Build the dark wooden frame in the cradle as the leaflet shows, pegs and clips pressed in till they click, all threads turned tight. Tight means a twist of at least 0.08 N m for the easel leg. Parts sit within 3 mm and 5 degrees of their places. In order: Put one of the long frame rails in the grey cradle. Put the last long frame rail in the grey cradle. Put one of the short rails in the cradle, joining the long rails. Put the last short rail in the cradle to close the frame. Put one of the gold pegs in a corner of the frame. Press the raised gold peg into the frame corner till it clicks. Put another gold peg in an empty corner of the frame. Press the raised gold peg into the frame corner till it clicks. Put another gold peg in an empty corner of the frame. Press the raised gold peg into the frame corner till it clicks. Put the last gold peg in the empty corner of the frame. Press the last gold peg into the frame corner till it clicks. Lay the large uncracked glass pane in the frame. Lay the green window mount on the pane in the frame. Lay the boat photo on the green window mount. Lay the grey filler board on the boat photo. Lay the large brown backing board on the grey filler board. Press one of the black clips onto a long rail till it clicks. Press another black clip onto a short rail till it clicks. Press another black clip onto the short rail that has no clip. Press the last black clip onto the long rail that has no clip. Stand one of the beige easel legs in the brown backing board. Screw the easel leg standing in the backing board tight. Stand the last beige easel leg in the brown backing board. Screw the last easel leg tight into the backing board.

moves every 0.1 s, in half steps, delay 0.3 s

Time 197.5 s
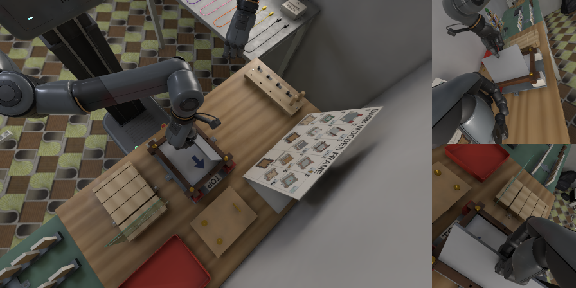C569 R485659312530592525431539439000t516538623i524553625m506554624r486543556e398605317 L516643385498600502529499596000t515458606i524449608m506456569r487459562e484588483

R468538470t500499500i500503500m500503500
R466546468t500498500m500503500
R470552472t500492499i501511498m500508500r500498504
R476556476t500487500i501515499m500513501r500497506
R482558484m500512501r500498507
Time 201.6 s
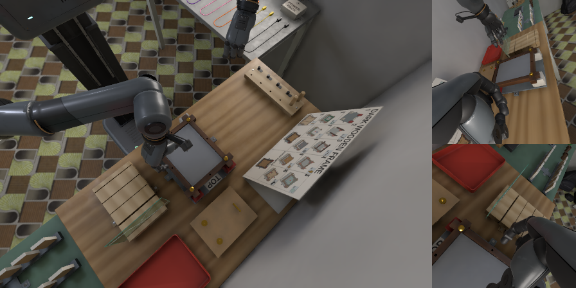C569 R470654299532590528434543439043t517506620i527587622m506544575r487540566e381605303 L516643386498600502529499596000t515458606i524449608m506456569r487459562e484588483

Rt500511499i499490499
R500498500t500504500i500499499
Rt500504499i500496498m500500498r500500498
Rt500498500i500496500m500499500r500500501
Rt500501500i500496501r500500501
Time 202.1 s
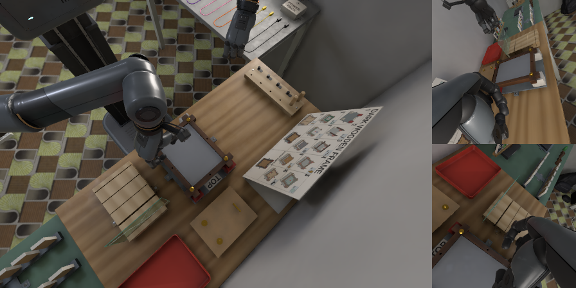C569 R470642299532590528434543439018t517523607i526569609m506544575r487540566e382599301 L516643386498600502529499596000t515458606i524449608m506456569r487459562e484588483

Rt500502500i500497501m500500501r500500501
hold
hold
Rt500505498i499494497m500500498r500500498 B503500500
Rt500501500i500499500m500500499r500499500 B512500500
